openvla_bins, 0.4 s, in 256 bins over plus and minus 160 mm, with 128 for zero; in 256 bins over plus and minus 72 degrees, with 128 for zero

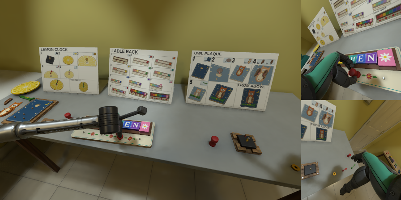R 480 48 276, 2 78 63, 84 -35 41, 96, tips 15 -12 123, 21 106 124, 4 106 125, -13 107 122, -28 104 102. L -137 132 534, 1 75 66, 41 60 -68, 29, tips 15 -22 124, 24 -66 125, 6 -66 125, -10 -40 66, -21 -39 60. Base. Head 11 32. Camera 495, -3 -77 -63

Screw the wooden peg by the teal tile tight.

128 128 128 128 128 128 255 128 128 128 128 128 128 128 128 128 128 128 128 128 128 128 128 128 128 128 127 127 11 130 100 119 126 135 125 128 134 124 128 128 126 128 128 126 128 128 128 128 128
